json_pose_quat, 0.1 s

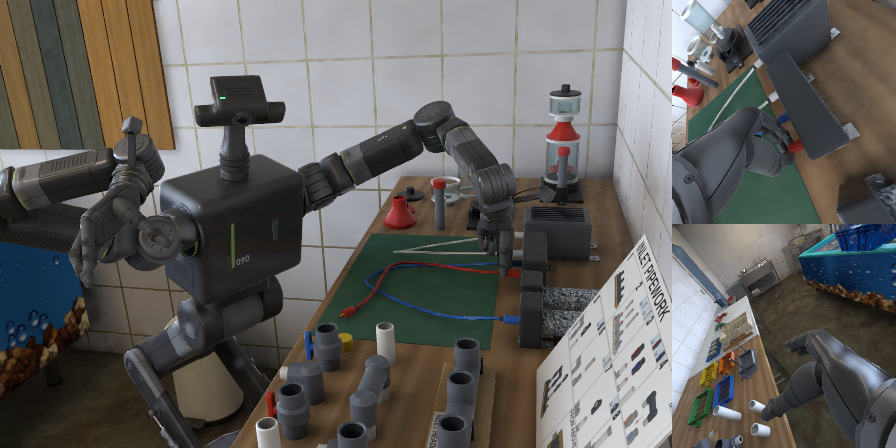R 364 -414 306, 87 -10 -49, -16 -99 -7, 96, tips 15 -12 123, 21 106 124, 4 106 125, -13 107 122, -28 104 102. L 517 348 45, 15 -18 -97, 51 -83 23, 4, tips 14 -34 124, 23 -56 125, 7 -51 125, -10 -40 63, -21 -40 57. Base. Camera 1239 -804 669, -69 64 -35, 70 71 -7
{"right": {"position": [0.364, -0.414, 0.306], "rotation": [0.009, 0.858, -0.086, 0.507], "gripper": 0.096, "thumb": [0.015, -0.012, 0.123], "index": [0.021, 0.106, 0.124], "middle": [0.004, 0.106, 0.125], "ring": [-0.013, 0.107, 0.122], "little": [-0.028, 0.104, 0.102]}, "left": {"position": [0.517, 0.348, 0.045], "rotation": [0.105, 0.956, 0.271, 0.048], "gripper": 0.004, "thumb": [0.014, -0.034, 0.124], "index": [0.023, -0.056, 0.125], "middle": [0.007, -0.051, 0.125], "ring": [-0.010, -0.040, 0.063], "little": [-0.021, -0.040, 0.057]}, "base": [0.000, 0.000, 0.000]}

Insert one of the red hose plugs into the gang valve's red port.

{"right": {"position": [0.363, -0.414, 0.306]}, "left": {"position": [0.523, 0.352, 0.046], "rotation": [0.105, 0.955, 0.273, 0.049], "gripper": 0.000, "thumb": [0.018, -0.065, 0.111], "index": [0.020, -0.042, 0.119], "middle": [0.004, -0.036, 0.117], "ring": [-0.010, -0.040, 0.061], "little": [-0.020, -0.041, 0.055]}}
